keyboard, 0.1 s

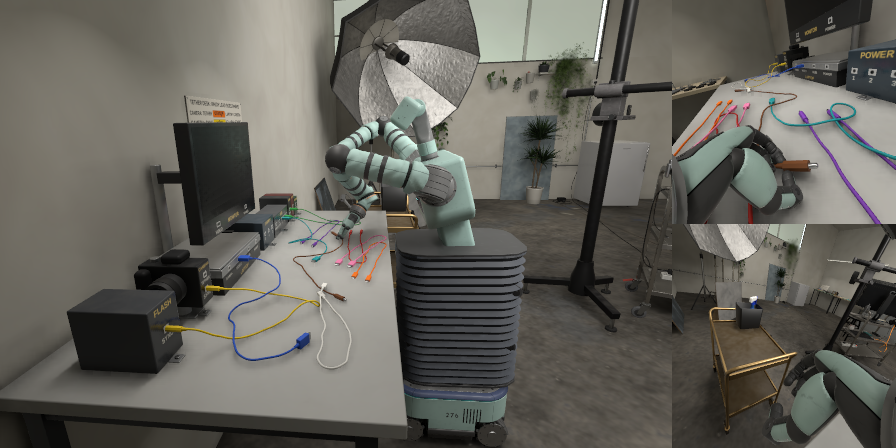R 44 281 1779, -24 87 44, 88 0 48, 16, tips 14 20 91, 14 59 92, 6 37 62. L -7 425 1293, -55 84 6, 11 0 99, 3, tips 15 -28 88, 16 -49 88, 5 -37 60. Base. Camera 423, -1 27 96, 100 2 0

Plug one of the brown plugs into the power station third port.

L> r7 z11 thumb 0 1 0 index 0 -1 1
